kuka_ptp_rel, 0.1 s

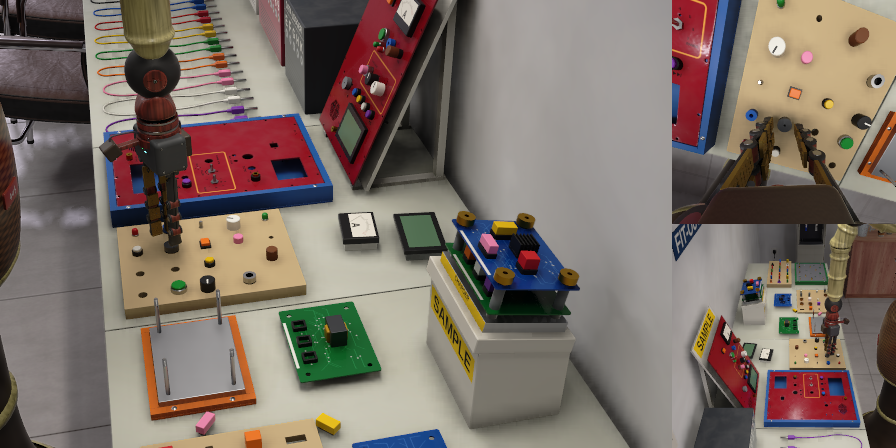R joints -6 36 30 113 -10 1 -19, 435 44 884, 0 0 -100, 57 -82 0, 32. Torso joints 414. Base. Camera 736 -1279 1744, -2 84 -54, 100 3 1

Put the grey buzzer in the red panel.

PTP_REL {A1 0.03, A2 0.02, A3 1.07, A4 -1.05, A5 -0.26, A6 -0.01, A7 0.23}
